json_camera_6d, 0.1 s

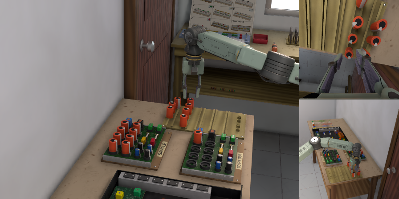R 171 -27 1759, -3 90 43, -100 -4 2, 38. Base. Camera 809, 3 -90 -43
{"arm": {"position": [0.171, -0.027, 1.759], "rotation": [-0.034, 0.430, -0.902, -0.999, -0.039, 0.020], "gripper": 0.038}, "base": [0.000, 0.000, 0.000]}

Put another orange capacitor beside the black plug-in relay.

{"arm": {"position": [0.171, -0.022, 1.761], "rotation": [-0.035, 0.431, -0.902, -0.999, -0.039, 0.020], "gripper": 0.038}, "base": [0.000, 0.000, 0.000]}
